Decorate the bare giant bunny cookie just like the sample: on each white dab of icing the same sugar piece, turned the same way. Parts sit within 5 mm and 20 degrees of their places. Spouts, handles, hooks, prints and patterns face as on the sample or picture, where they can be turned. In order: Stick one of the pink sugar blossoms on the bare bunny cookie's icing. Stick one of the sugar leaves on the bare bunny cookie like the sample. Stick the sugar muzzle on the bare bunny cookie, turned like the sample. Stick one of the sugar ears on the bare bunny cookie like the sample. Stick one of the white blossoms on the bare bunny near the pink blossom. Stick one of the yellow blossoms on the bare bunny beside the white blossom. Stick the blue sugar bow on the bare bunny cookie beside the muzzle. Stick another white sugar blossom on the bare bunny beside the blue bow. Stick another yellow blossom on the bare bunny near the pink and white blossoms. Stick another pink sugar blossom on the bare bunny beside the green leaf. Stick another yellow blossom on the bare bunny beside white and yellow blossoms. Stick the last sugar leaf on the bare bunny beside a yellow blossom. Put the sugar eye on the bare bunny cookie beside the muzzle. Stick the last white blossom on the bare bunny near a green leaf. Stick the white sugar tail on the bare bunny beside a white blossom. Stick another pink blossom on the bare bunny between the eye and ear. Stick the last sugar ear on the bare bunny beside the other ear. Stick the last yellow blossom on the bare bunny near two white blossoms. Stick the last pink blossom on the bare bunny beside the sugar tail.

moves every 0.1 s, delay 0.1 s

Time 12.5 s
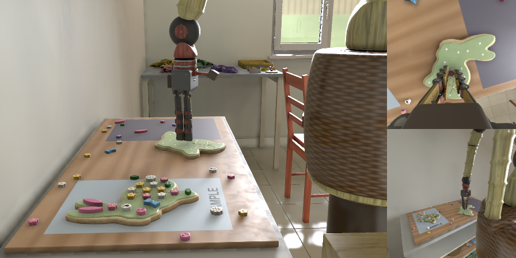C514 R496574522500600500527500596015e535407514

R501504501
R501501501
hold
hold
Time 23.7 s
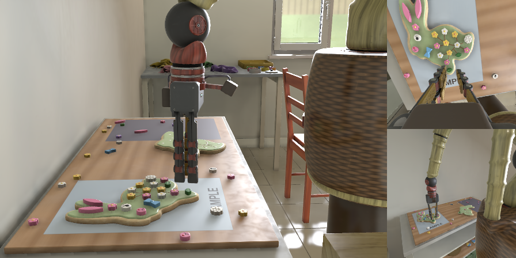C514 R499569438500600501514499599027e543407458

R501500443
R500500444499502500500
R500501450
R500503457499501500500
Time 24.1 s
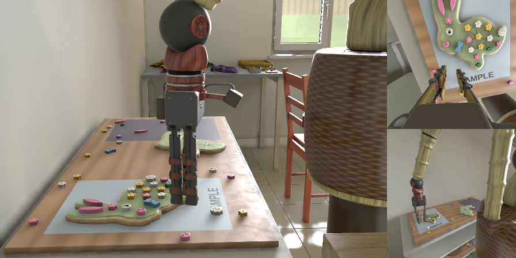C514 R498570412500600501516499599027e545412446

R501505470
R501506481
R501503492
R501500498
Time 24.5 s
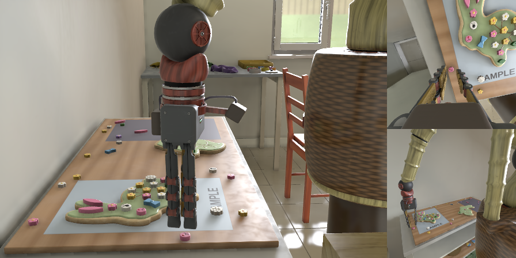C514 R498572398500600501517499598027e545418438

R501498501499501500500
hold
hold
hold
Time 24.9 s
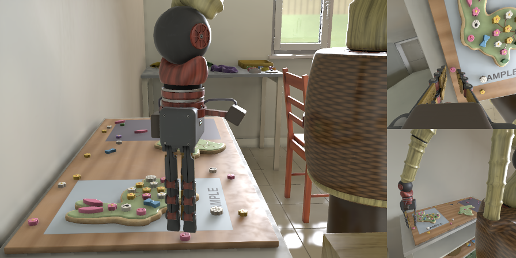C514 R498573397500600500518500598027e545418438

R502502502
R502504503
R503506504
R502506503500501501500
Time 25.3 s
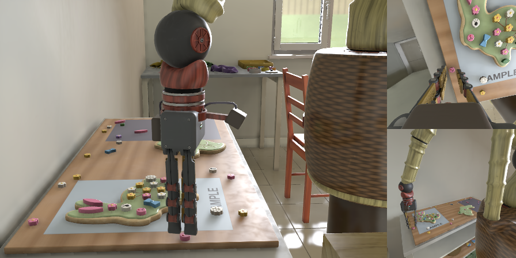C514 R498574397500600500518500598027e545419438

R502507503
R501507501500500500486
R501505500500500500500
R501504500
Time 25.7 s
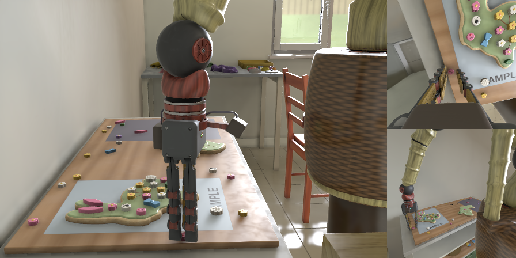C514 R498577398500600500519500598027e544421437

hold
hold
hold
hold
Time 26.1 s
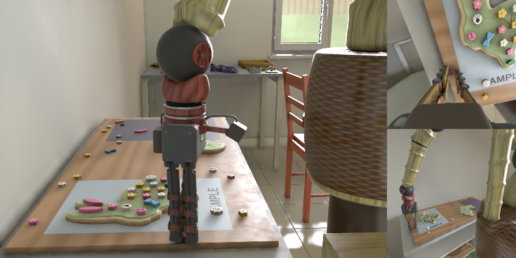C514 R498579398500600500519500598016e544422437

R501489501
R501481502500501500496
R500478506499503500500
R500484514500507500500
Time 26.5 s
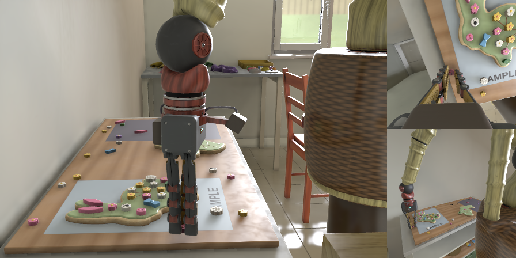C514 R498575398500600500520500598016e545420438

R497488526500513500500
R495491537500520500500
R494493547500526500500
R494495554500529500500
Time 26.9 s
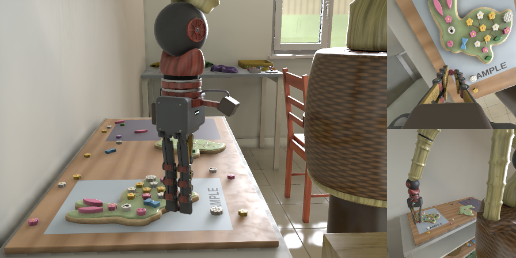C514 R496570410500600499541501591015e544414444

R494495557500530500500
R493496557501530500500
R493497556501530499500
R492497555501531500500
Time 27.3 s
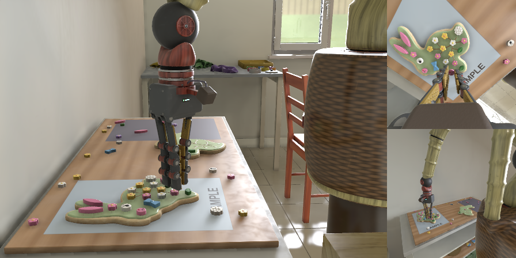C514 R494569430500600499571501570015e541409457

R493498556501531500500
R493498557501531500500
R494498557500530500500
R493498557500530501500
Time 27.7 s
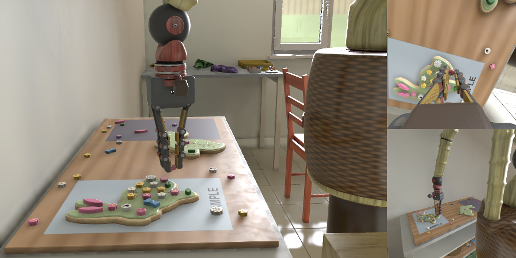C514 R490569452500600499594500533015e537407470

R493498556501531500500
R493498556501531500500
R493498556501531500500
R493498557501530500500
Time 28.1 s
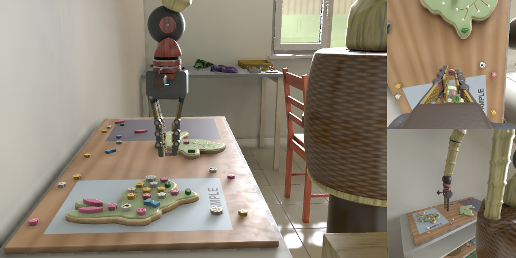C514 R486569478500600499599500485015e535406484

R493499557501530500500
R493499556501531500500
R493499556501531500500
R492499556501530500500
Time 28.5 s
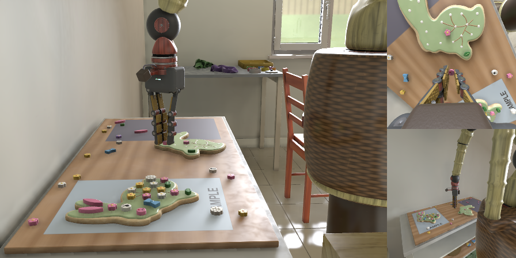C514 R483569501500600499583499444015e533407499

R493500551501527500500
R494500544501524500500
R497501531501517501500
R498501520501510501500
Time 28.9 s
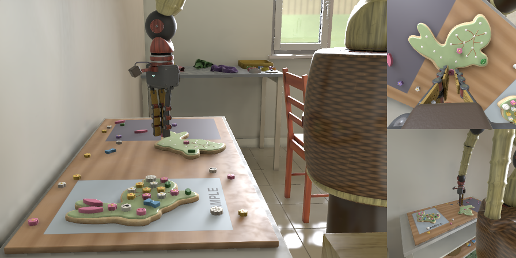C514 R480570521500600499557499418015e532409511

R500501509501505500500
hold
R501498500500500500500
R501498500
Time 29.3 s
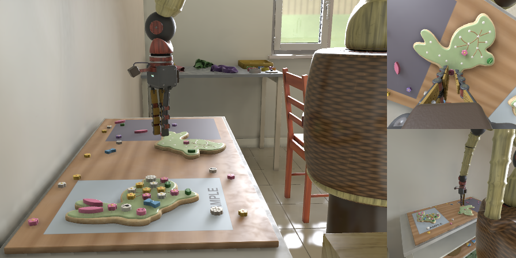C514 R480570524500600500551500414015e532410514

hold
hold
R501503500
R500508499
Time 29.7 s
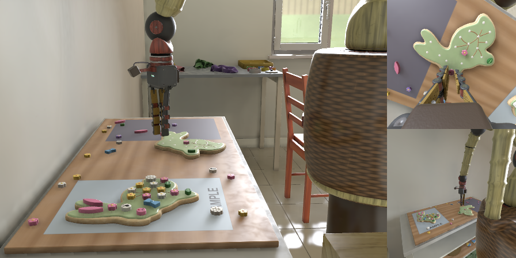C514 R480570524500600500551500414015e532410514

R500510499
R500509500
R502507500
R502505500500499501510
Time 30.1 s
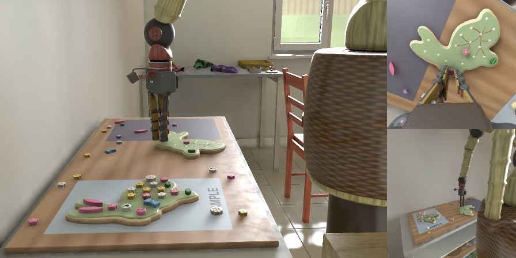C514 R479575524500600500551500414015e530413514

R501501501500499501505
hold
hold
hold
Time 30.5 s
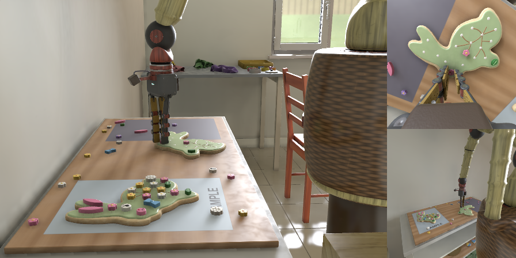C514 R480576524500600500552500415017e529414514

hold
hold
hold
R501491500
R501486501500500500503
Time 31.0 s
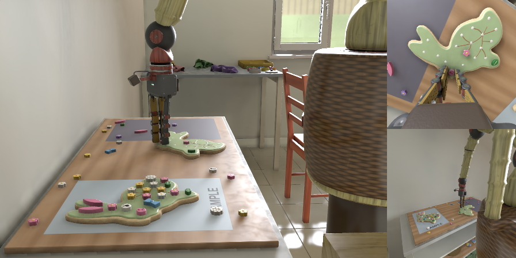C514 R479576524500600500552500415021e529414514

R498484505500501500500
R497489512
R490491523500502500500
R485494533500503500500
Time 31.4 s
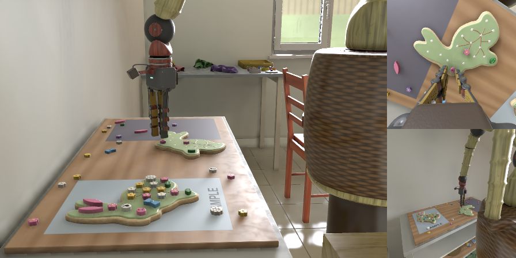C514 R478571526500600500551500414021e531411515

R479495543500504500500
R477497548500504500500
R476497550500505500500
R477499549500505500500
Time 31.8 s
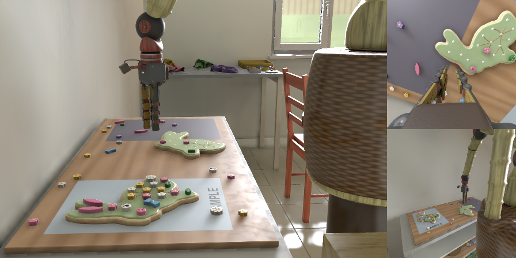C514 R472570539500600500548500412023e529415524

R478500545501504501500
R482502539501503501500
R487504527501502501500
R493505517
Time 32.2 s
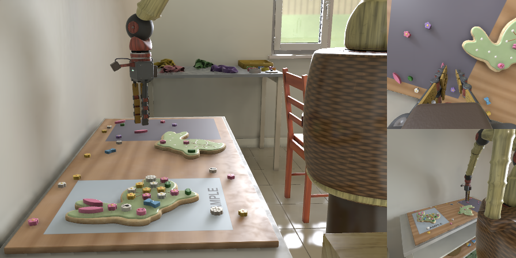C514 R461571560500600499542499409023e526423534

R497504507501501501500
hold
R501498500
R502498500500500500500
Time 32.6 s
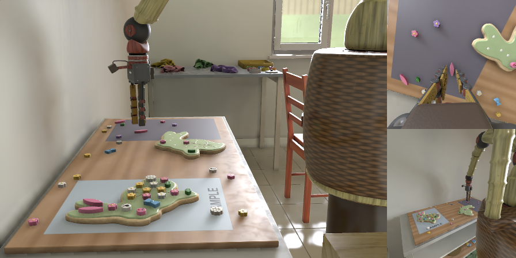C514 R458573565500600500540500408023e525426536

hold
hold
R501503500
R502508499
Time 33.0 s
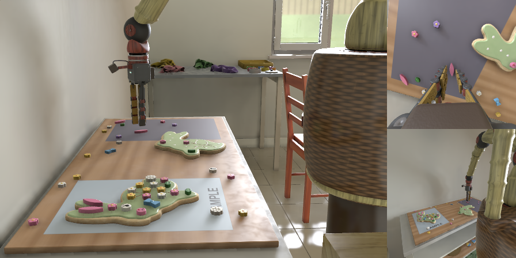C514 R459573565500600500540500408023e525426536

R503511499500501500500
R502510500500501500486
R501507500
R502505500
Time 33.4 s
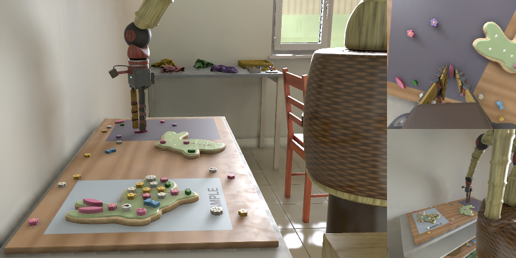C514 R459577564500600500539500408023e524429537

R502502500
hold
hold
hold
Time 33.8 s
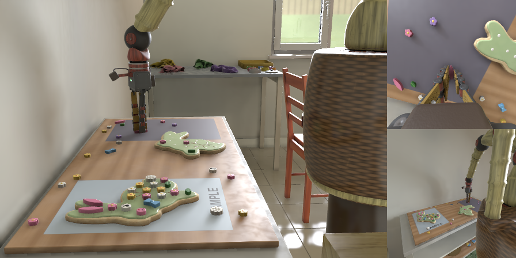C514 R459579564500600500540500408013e524430537

R501499500500500500496
hold
hold
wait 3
R502491500
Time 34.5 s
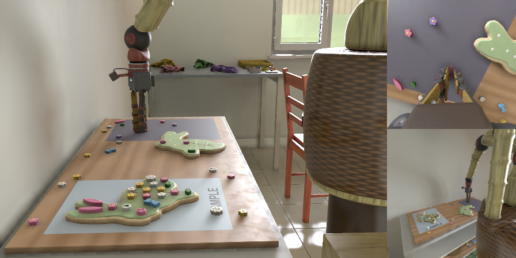C514 R459579564500600500540500408012e524431537

R502482499500499500500
R503479498500496501500
R507483496500493500500
R512488493500486500500
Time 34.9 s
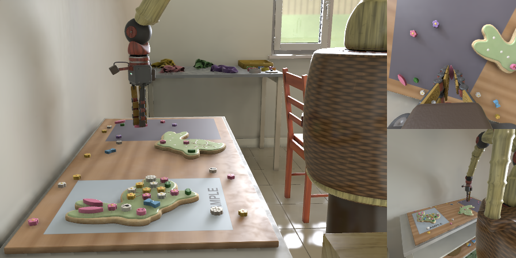C514 R459573564499600500543500410012e525426536

R516490489500479500500
R521493486500473500500
R523494484500469499500
R524496483500468499500
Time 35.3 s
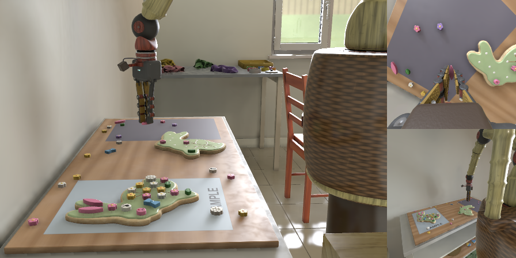C514 R466570559499600500569501427012e529420534

R524497483500467500500
R525498483500467500500
R524498484500468499500
R522499485500471499500
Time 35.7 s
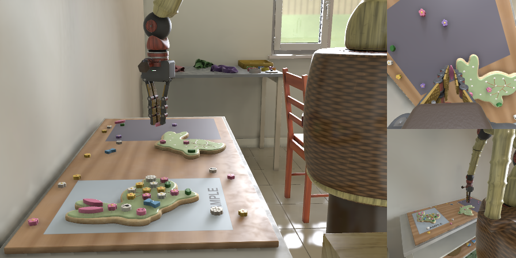C514 R475570553499600500592501461012e532414531

R519500488499475500500
R514501491499482500500
R509501495500488500500
R505500498
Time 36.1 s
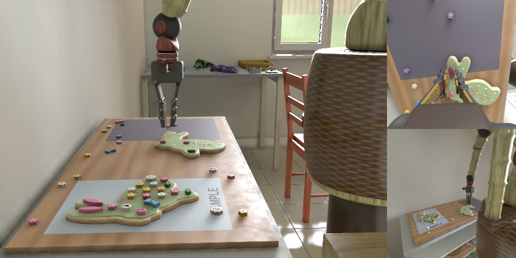C514 R482570547500600500600500497012e535411528

hold
R501498500
R501498500500500500500
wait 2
R502503500
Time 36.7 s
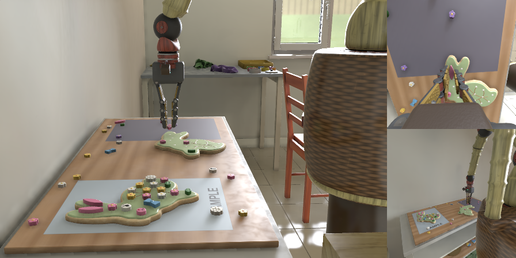C514 R483570547500600500600500500012e535411528

R502508500
R502511500
R501509501
R502507501
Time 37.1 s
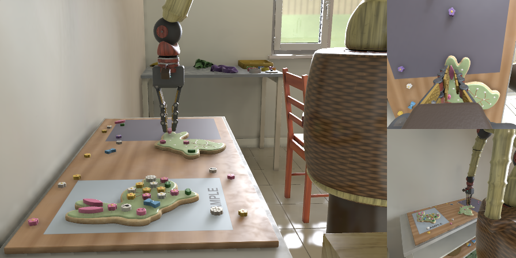C514 R483573547500600500600500500012e533413528

R502504500500500501510
R502502500500500500505
R502500500500500500500
hold
